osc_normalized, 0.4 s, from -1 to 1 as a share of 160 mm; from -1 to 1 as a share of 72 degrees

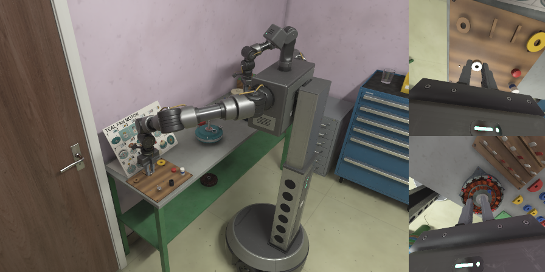R 448 -367 186, 0 0 -100, 73 -68 0, 19. L 486 544 74, 0 1 -100, -6 -100 -1, 23. Base. Camera -487 1381 1121, 50 -67 -55, -80 -59 0

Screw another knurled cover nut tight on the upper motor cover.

[0.000, 0.000, 0.000, 0.000, 0.000, 0.000, 0.66, 0.072, -0.475, 0.058, -0.001, 0.002, 0.352, 0.73, 0.000, 0.000, 0.000]
